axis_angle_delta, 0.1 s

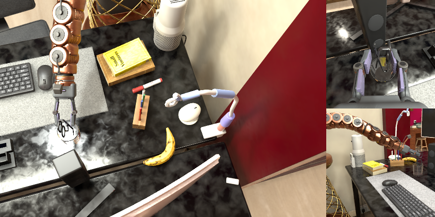R 787 -402 176, 86 -23 -46, -26 -97 0, 39. Camera 1203 -280 1309, -31 18 -93, 28 96 9

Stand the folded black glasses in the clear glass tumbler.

position: 0.1 0.1 -2.6; rotation: 0.44 -0.65 0.62 0.2; gripper: 3.0
